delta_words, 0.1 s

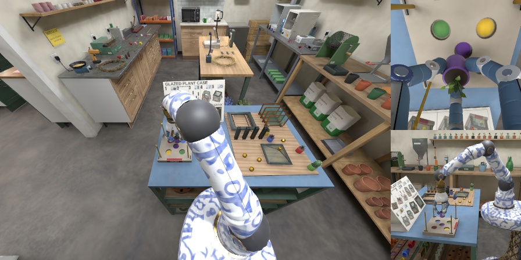R -107 600 462, 1 100 -2, -85 2 53, 28, tips 0 -22 146, 19 11 147, -20 12 146. Base. Head 0 49. Camera 1605, 0 75 66, 100 0 0

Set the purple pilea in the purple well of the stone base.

R left 12 down 24 ccw 2 tipleft 1 close 15t500509496i487492493m511494495 B500500500 E499500
